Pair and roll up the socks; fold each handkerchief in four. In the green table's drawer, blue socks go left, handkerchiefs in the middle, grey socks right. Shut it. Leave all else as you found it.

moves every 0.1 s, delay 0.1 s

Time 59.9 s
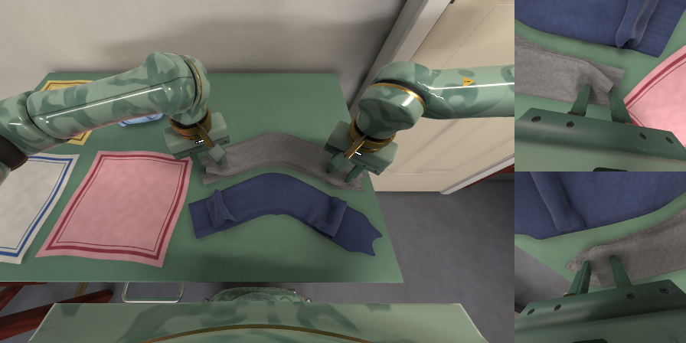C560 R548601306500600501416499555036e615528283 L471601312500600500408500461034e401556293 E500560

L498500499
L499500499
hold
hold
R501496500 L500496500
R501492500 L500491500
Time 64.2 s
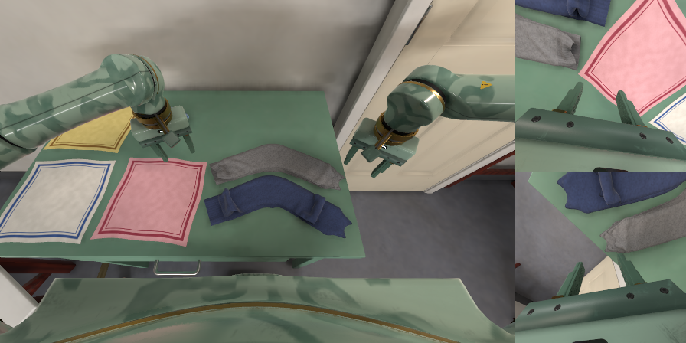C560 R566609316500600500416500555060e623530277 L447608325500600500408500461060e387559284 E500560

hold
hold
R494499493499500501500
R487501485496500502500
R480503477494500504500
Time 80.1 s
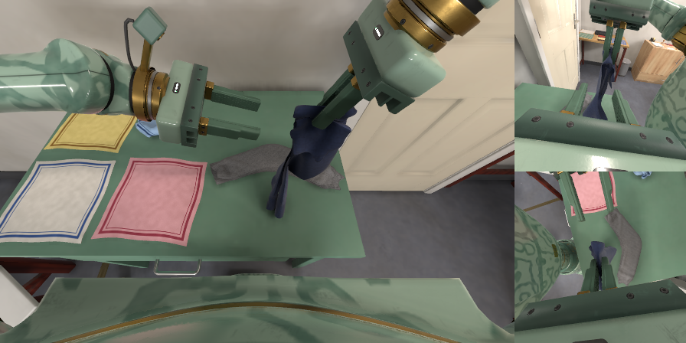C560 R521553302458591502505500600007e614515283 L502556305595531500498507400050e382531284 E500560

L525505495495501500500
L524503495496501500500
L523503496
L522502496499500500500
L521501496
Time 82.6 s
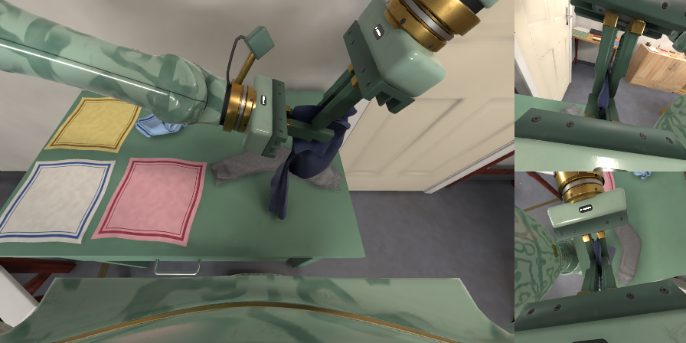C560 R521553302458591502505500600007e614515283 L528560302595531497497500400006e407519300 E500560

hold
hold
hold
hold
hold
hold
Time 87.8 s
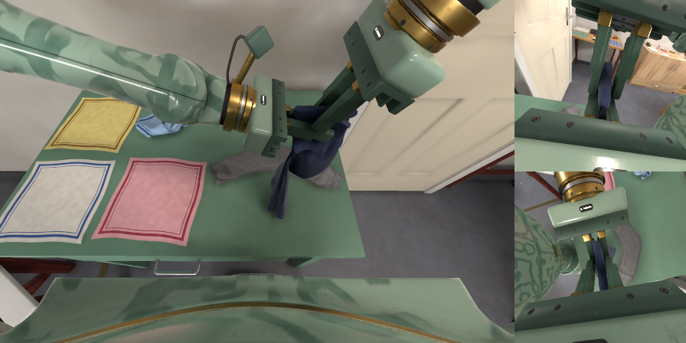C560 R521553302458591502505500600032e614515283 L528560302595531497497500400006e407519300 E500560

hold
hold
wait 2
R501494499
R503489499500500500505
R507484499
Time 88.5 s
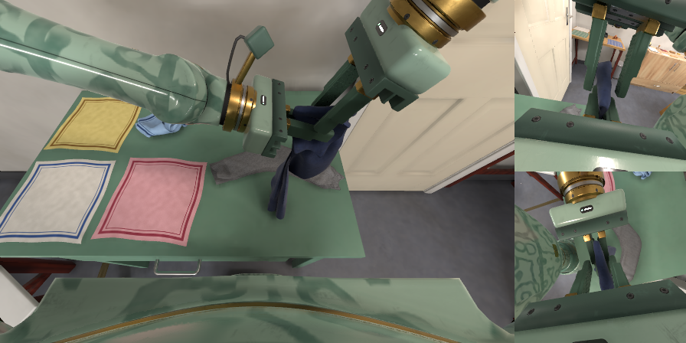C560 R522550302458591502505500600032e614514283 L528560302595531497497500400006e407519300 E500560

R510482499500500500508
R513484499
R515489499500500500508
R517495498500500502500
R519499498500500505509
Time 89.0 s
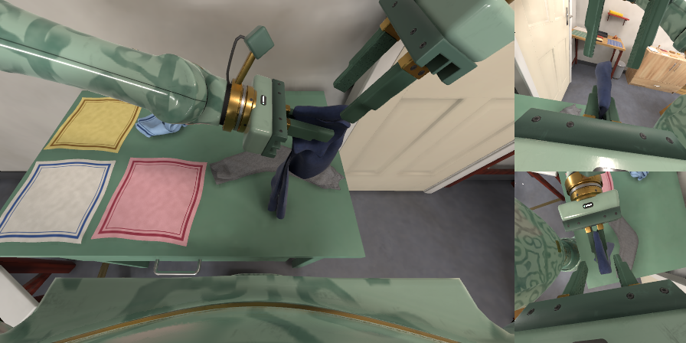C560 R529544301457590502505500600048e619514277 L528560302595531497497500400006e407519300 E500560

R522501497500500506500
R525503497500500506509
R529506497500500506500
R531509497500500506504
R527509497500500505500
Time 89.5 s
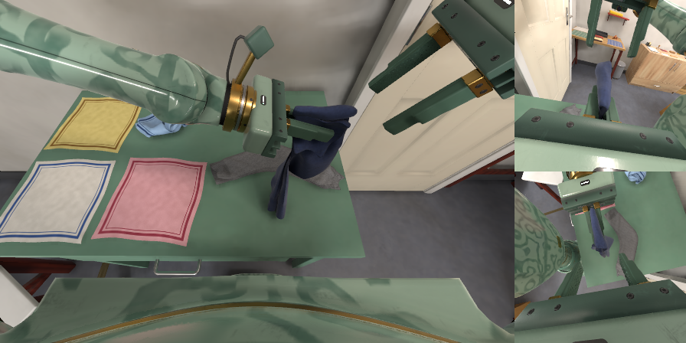C560 R542546300447585503505500600070e629521265 L528560302595531497497500400006e407519300 E500560

R520508497500500504500
R510505499
hold
R500500500
hold
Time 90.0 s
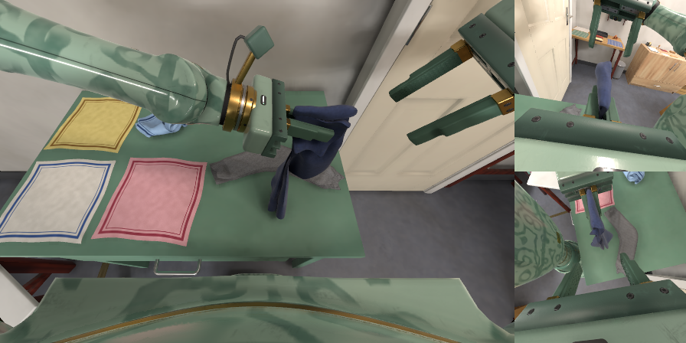C560 R549549300443582503505500600070e634527254 L528560302595531497497500400006e407519300 E500560

hold
L500500499507502499500
L500500499514505499500
L500499499522507499500
L500499500528509499500
L500499499531510499500
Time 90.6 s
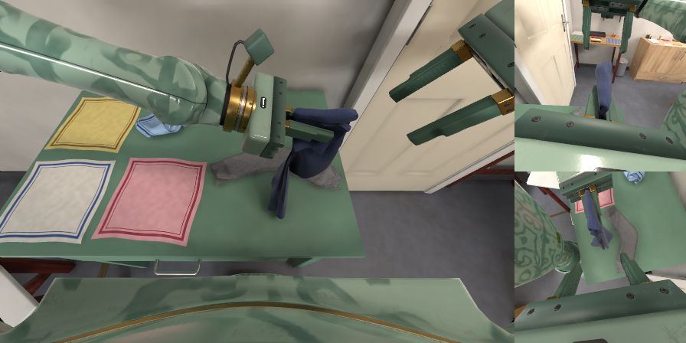C560 R549549300443582503505500600070e634527254 L528560301595531497489524404006e408519300 E500560

L500500499532510499500
L500500499532510499500
L500500499531510499500
L500499499531510499500
L500499499531510498500
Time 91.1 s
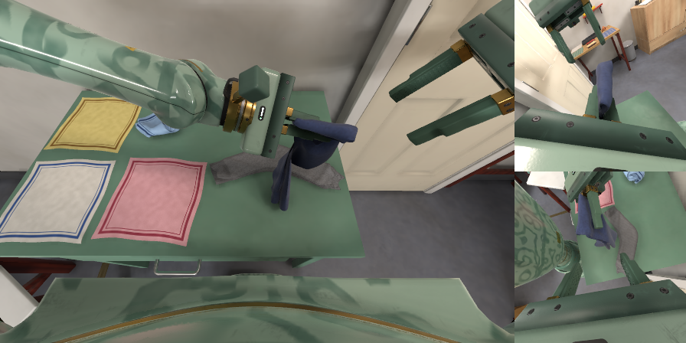C560 R549549300443582503505500600070e634527255 L528560301595531497474573437006e409515300 E500560

L500500499531510498500
L500500500531510499500
L500500500532510499500
L500499499531509499500
L499499499531509499500
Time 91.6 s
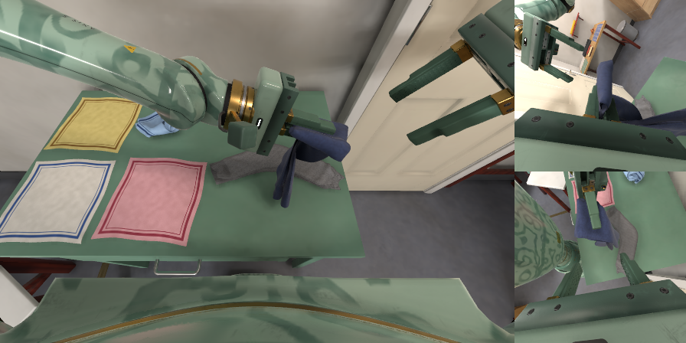C560 R549549300443582503505500600070e634527255 L528560302595531497469595494006e412510299 E500560

L500500499531510499500
L500500499532510499500
L500500500532510499500
L500499499532510498500
L500500499531510498500
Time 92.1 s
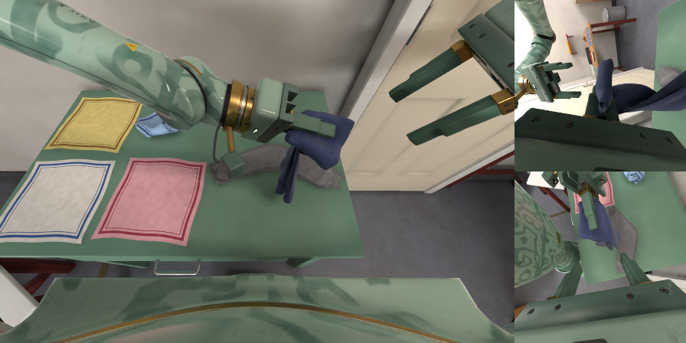C560 R549549300443582503505500600070e634527255 L528560302595531497475581553006e414505298 E500560

L500499500531510499500e505492498
L500499500532510499500
L500500499531510499500
L499500499530509498500e504495499
L499499500525508499500
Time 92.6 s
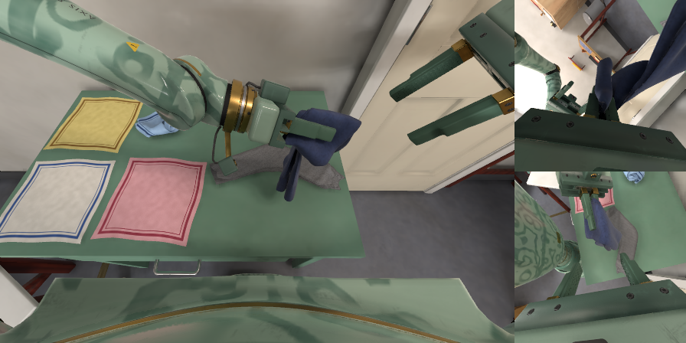C560 R549549300443582503505500600070e634527254 L528560301595531497491539592006e417502297 E500560

L500499500518506499500
L500500500510503500500
hold
L500499499501500500500
R500499499
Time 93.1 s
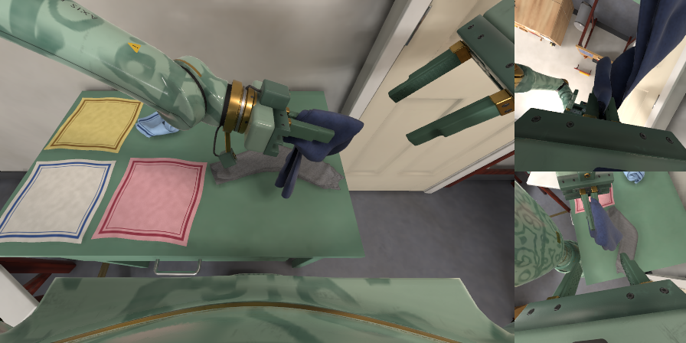C560 R549549300443582503505500600070e634527255 L528560302595531497498517598006e417502297 E500560

hold
hold
hold
hold
hold
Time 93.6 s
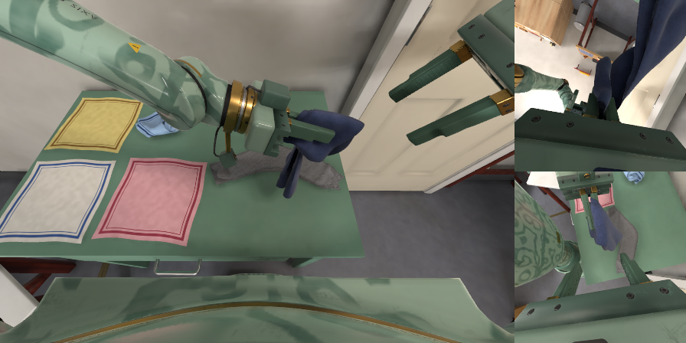C560 R549549300443582503505500600070e634527255 L528560302595531497498517599006e417502297 E500560

hold
hold
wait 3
L500500499507503499500
L500500499514507499500
L499500499516509499500
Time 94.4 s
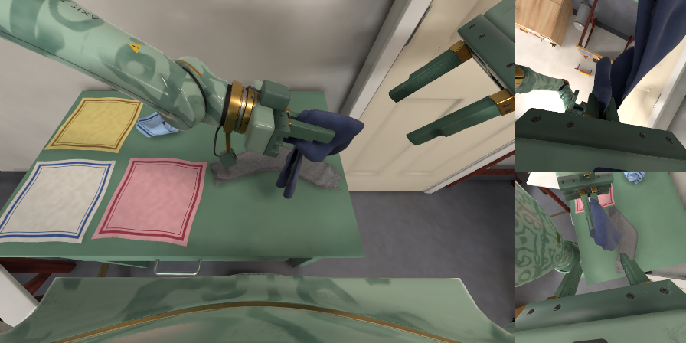C560 R549549300443582503505500600070e634527255 L528560301595531496501510599006e417502298 E500560

L499501499516508499500e501500500
L500501498517508499500
L500500498517508499500
L500500499517509498500
L500500499516508498500
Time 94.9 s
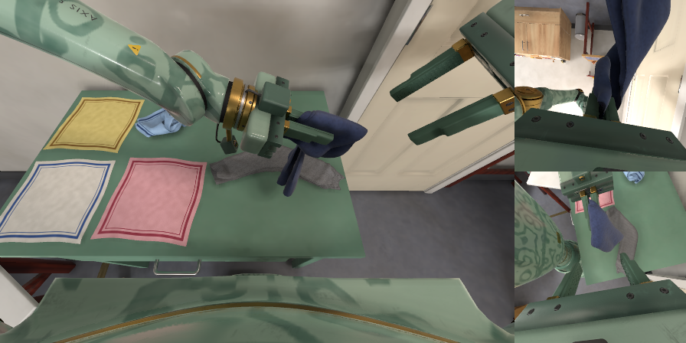C560 R549548300443582503505500600070e634527254 L528560301594531490516480597006e417502298 E500560

L500500499516508498500
L500500499516508498500
L499501498516507497500
L499501499516507497500
L499500499516506498500
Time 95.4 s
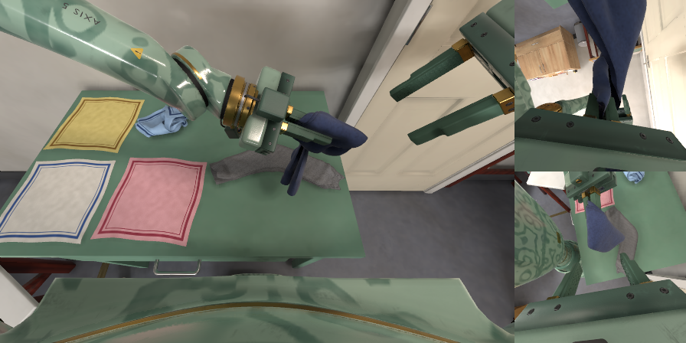C560 R549548300443582503505500600070e634527255 L528561300594531486528452583006e417504299 E500560

L500500499516506498500
L500500499516506497500e500503501
L500501500516506497500
L500501499516505498500
L500500499516505498500
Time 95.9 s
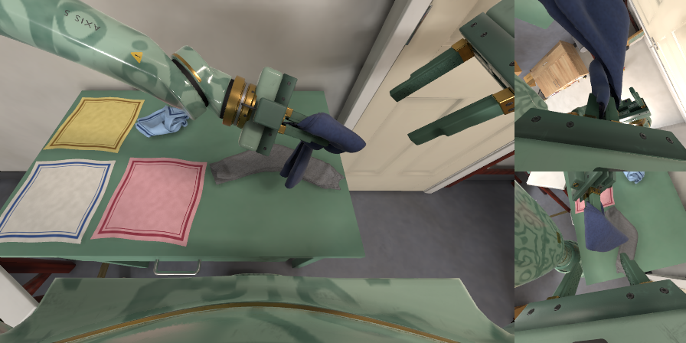C560 R549548300443582503505500600070e634527254 L528561301594532485534429562006e416506299 E500560

L500500499516505497500
L500500500516504497500
L499501500516504498500
L499500500516504498500
L500500500516504498500
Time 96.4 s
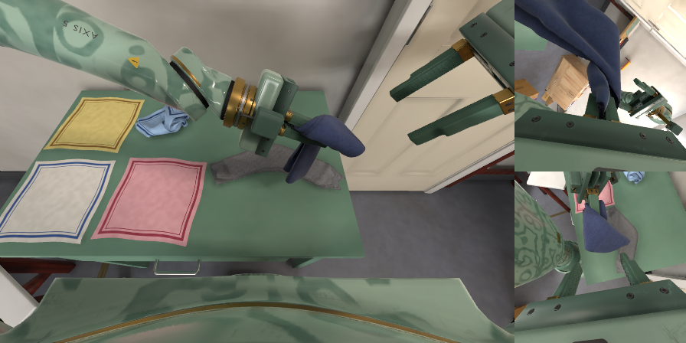C560 R549548300443582503505500600070e634527254 L528561301593533486536414538006e413510300 E500560

L500500500516504498500
L500501500516504498500
L500501500517504498500
L500500500517504498500
L500500500516504498500
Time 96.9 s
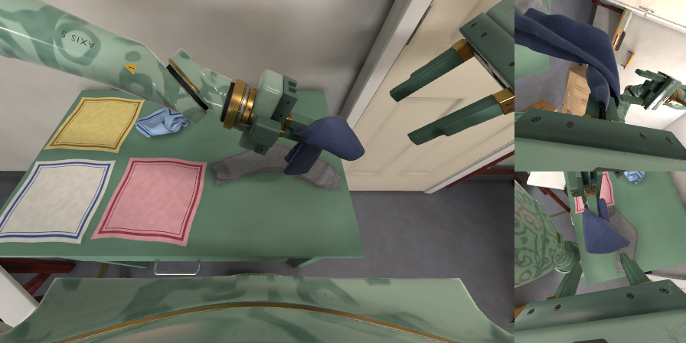C560 R549548300443582503505500600070e634527254 L528562301593534489535406508006e411514300 E500560

L500500500516503498500
L500500500516504498500
L499501500516504499500
L500500500515504499500
L500500499509502499500
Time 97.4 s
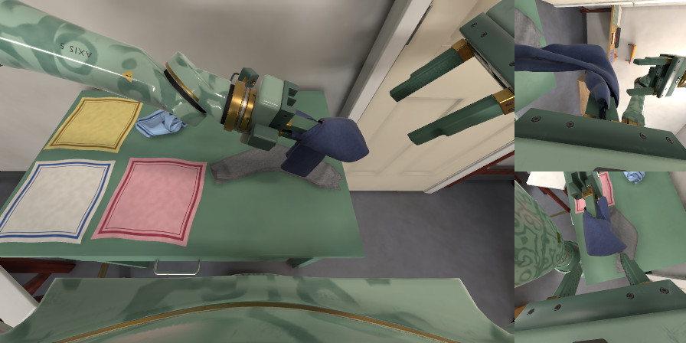C560 R549548300443582503505500600070e634527254 L528562301594534492531408475006e409518301 E500560

hold
hold
L500499500
hold
hold
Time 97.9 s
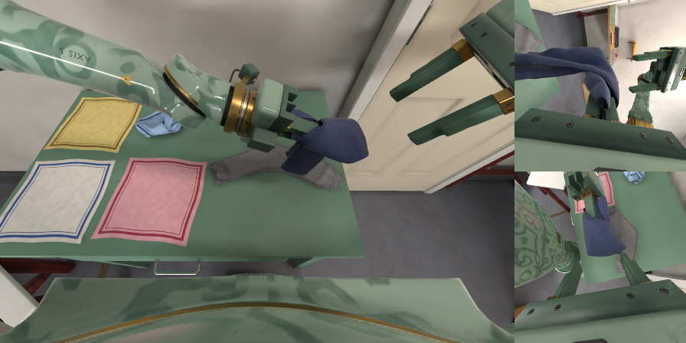C560 R549548300443582503505500600070e634527254 L528562301594534493530410470006e409519301 E500560

hold
hold
hold
hold
hold
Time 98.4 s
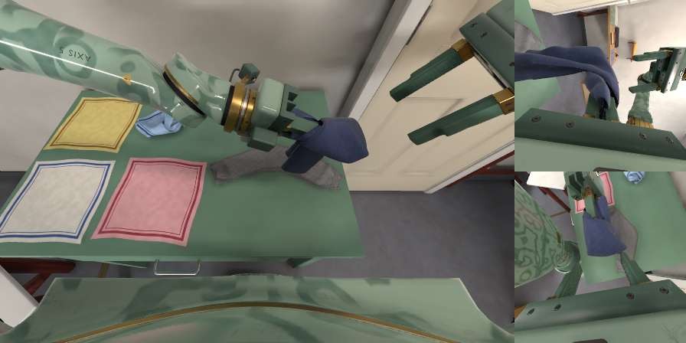C560 R549548300443582503505500600070e634527254 L528562301594534493530410470006e409519301 E500560

hold
hold
hold
hold
hold
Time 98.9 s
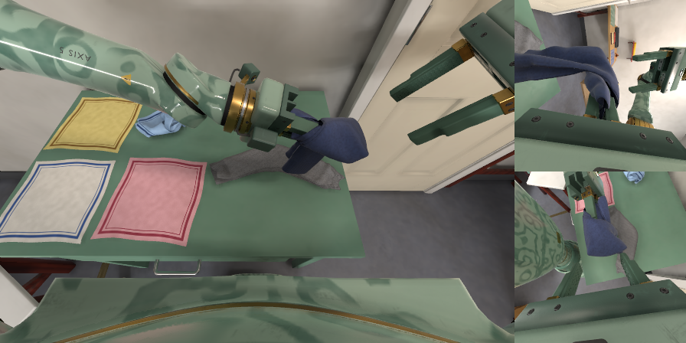C560 R549548300443582503505500600070e634527254 L528562301594534493530410470006e409519301 E500560

hold
hold
hold
hold
L500500499502501499500
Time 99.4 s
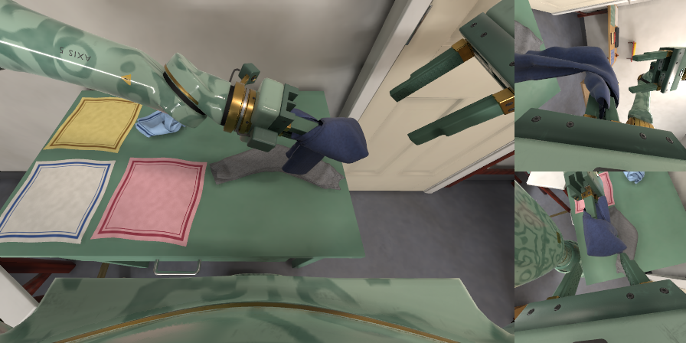C560 R549548300443582503505500600070e634527254 L528562301594534493530410470006e409519301 E500560

L500499500507501496500
L500498501512500493500
L500497501514499492500
L500497501515499491500
L500498501515499492500
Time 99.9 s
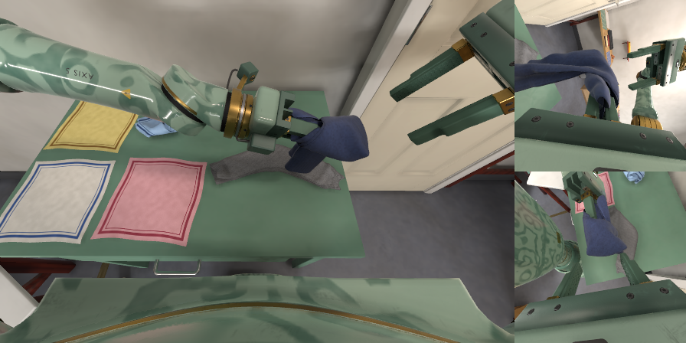C560 R549548300443582503505500600070e634527254 L528562301597526497522414454006e404533300 E500560

L500498501515498492500
L500498501516498493500
L500498501516498494500
L500498501516498494500
L500498500516498495500
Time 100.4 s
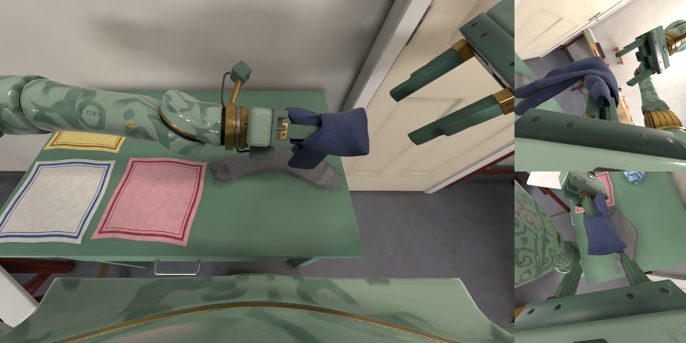C560 R549548300443582503505500600070e634527254 L528561302599514506514428432006e402550298 E500560

L500498500516498496500
L500499500516499496500
L500499500516499497500
L500499500516499498500
L500499500515499500500
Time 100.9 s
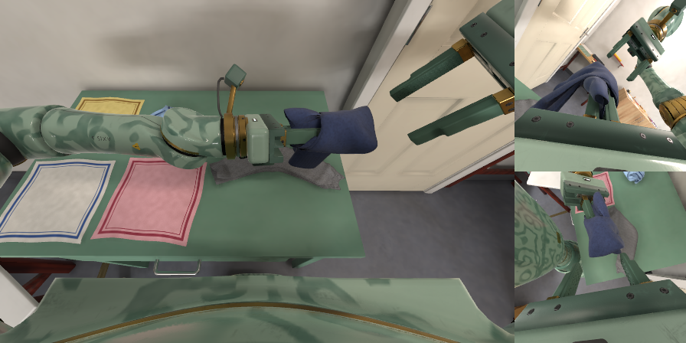C560 R549548300443582503505500600070e634527254 L528561303599505511512451414006e401558295 E500560

L500499499515500500500
L500500499516500501500
L500500500516500501500
L500500499515501502500
L500500499515501502500
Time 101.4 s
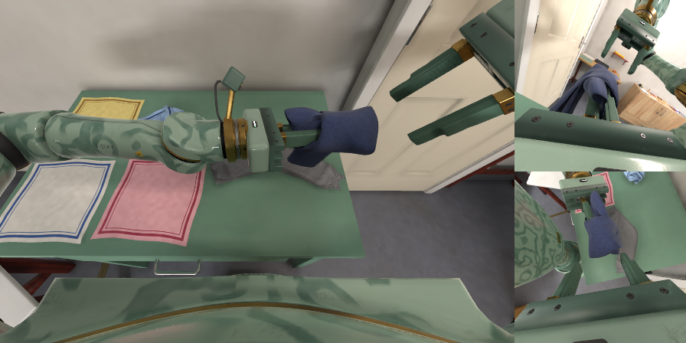C560 R549548300443582503505500600070e634527254 L528561303599503512512477403006e401558295 E500560

L500500499516501503500
L500500500516501503500
L500500500515501503500
L500501499515501503500
L500500499516501503500
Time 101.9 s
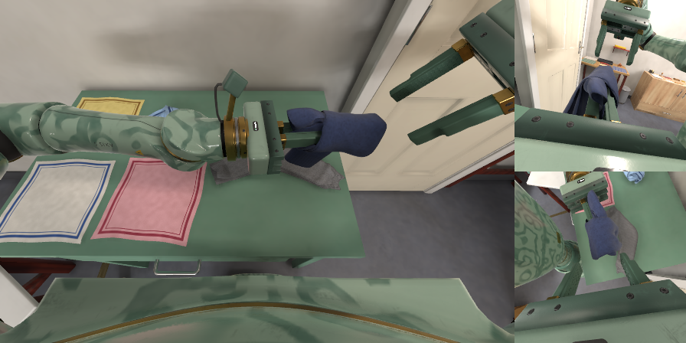C560 R549548300443582503505500600070e634527254 L528561303599505511511506401006e401553297 E500560

L500500499516502502500e500496501
L500500499515502502500
L499500500515501502500
L500499499516500502500
L500500499515500502500
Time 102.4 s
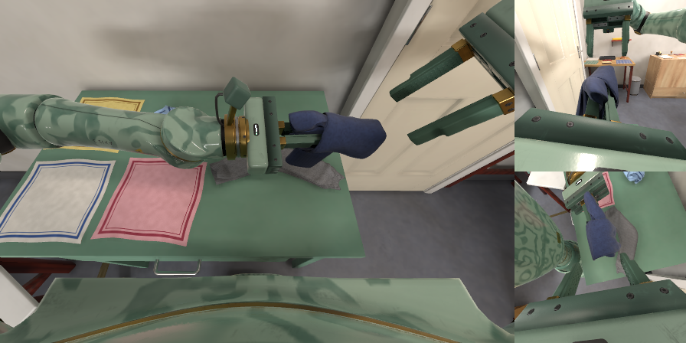C560 R549549300443582503505500600070e634527254 L528561303599506510508534406006e402550298 E500560

L500500499509501501500
hold
hold
hold
L500499500
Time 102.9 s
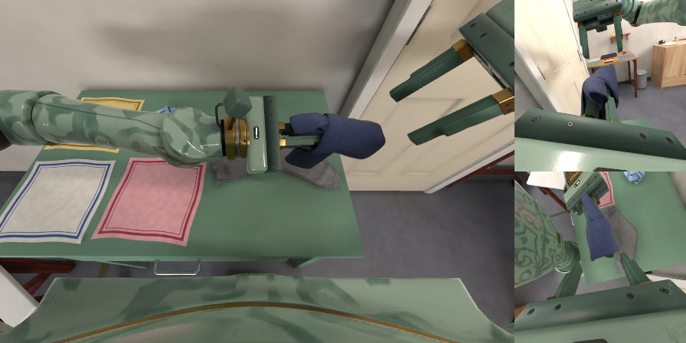C560 R549549300443582503505500600070e634527254 L528561302599506510506544411006e402549298 E500560

hold
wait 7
L500500499507499500500
L500501500513499501500
L500501500516500502500
L500500500516500502500
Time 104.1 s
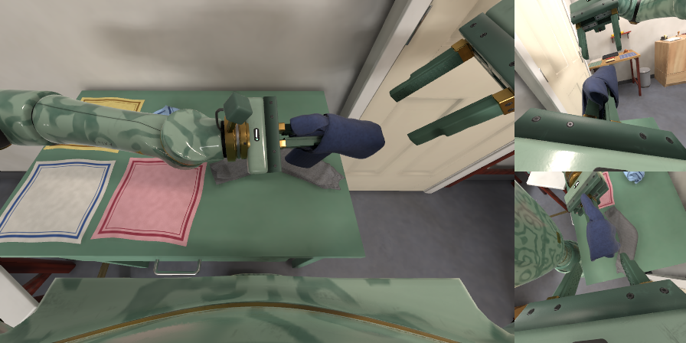C560 R549548300443582503505500600070e634527254 L528562303599506512507555416006e402548298 E500560

L500500499516500502500
L500501499516500502500
L500501499516501501500e500500500
L500501500515501501500
L499500500515501501500
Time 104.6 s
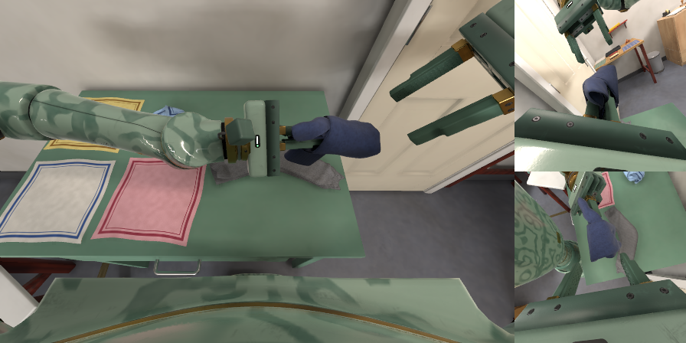C560 R549549300443582503505500600070e634527255 L528562303599505512504577436006e403547299 E500560

L500500499516502501500
L500500499516503501500
L500501499516503501500
L500501499516504501500
L500500499516504500500
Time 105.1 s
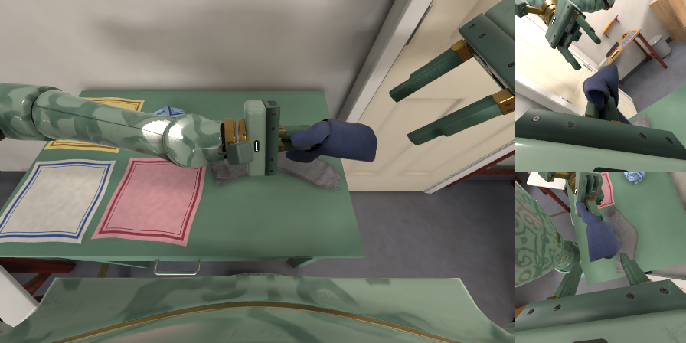C560 R549549300443582503505500600070e634527254 L528563302599504510500591458006e403546299 E500560

L500500498516505499500
L499501498516505499500
L499501499515505500500
L500500499515504500500
L500500499516504499500
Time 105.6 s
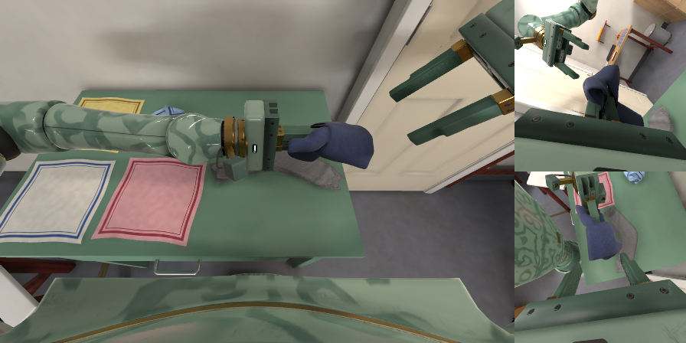C560 R549549300443582503505500600070e634527254 L528563302600502501498599488006e401557296 E500560

L500501498516504499500
L499501499516503500500e502520493
L500500499516502500500
L500501499515502500500
L500501499516501501500
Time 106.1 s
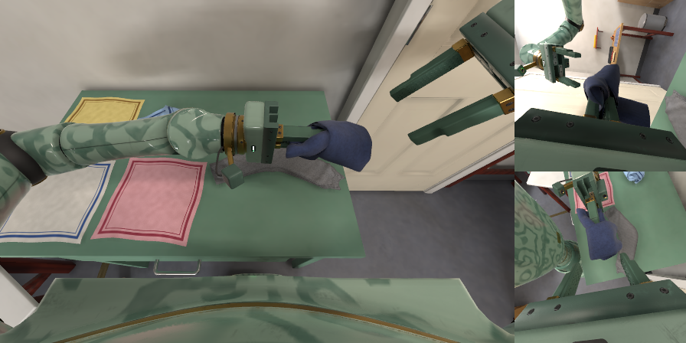C560 R549548299443582503505500600070e634527254 L528563301600502496498598518006e402568291 E500560

L500501499516500501500
L500501500516500501500
L500501500515500502500
L500501500515499502500
L500501500516499502500e498477508
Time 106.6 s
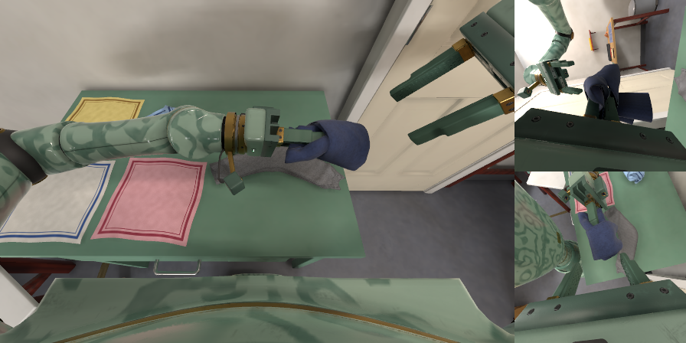C560 R549548299443582503505500600070e634527254 L528564301600506496497591542006e402565293 E500560

L500501500516499502500e499489503
L500501501516498502500
L499501501516498501500
L499501501515498501500
L500501501515498501500
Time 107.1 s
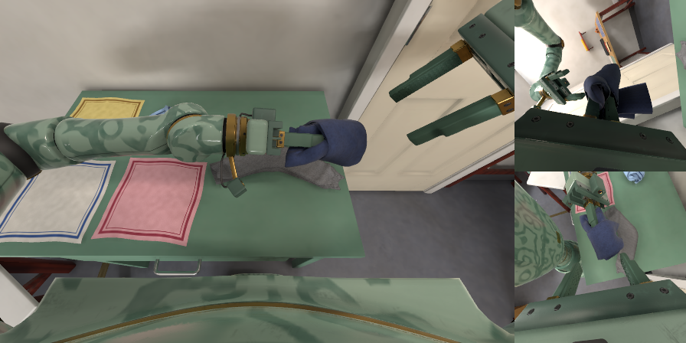C560 R549549300443582503505500600070e634527254 L528565302600509501492572569006e401565293 E500560

L500500501509499501500
hold
L500500500501500500500
L500500499
hold
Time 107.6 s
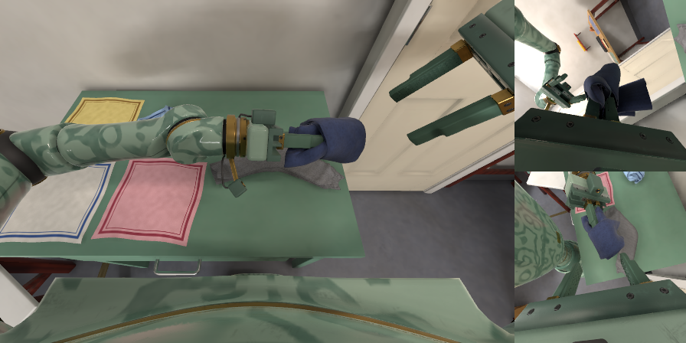C560 R549549300443582503505500600070e634527254 L528566302599510504491564576006e402566292 E500560

hold
hold
hold
hold
L500501499506501500500
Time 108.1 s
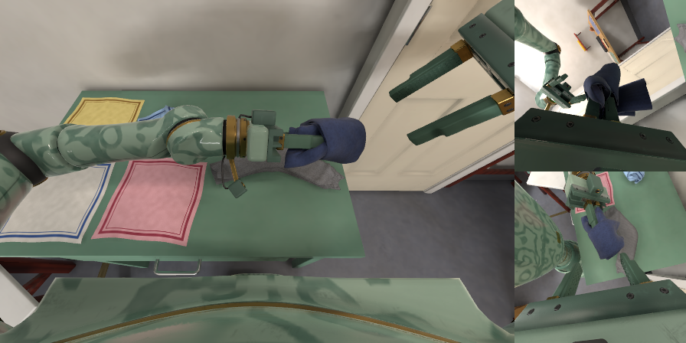C560 R549549300443582503505500600070e634527254 L528566302599510503491564576006e402566292 E500560

L500503499512501500500
L500504499515501500500
L500504499515501500500
L499503499514501500500
L499503499514501500500
